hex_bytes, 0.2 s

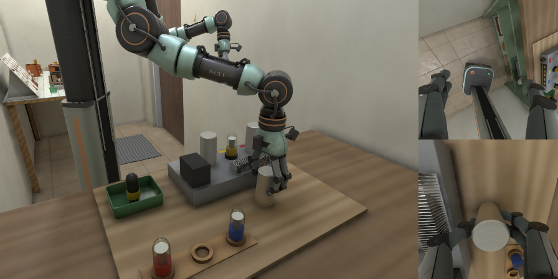R 145 360 537, 1 100 -1, 51 -2 -86, 38, tips 0 -27 145, 12 28 146, -12 27 146. L 72 214 1186, 4 94 -33, 11 -34 -94, 126, tips 0 75 145, 12 -74 147, -12 -74 147. Base. Camera 427, 1 41 91, 100 -2 0

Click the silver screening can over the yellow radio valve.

804804756800800800D28800800800800800800800800800800800800800800800000800800800800800800800800800800800800
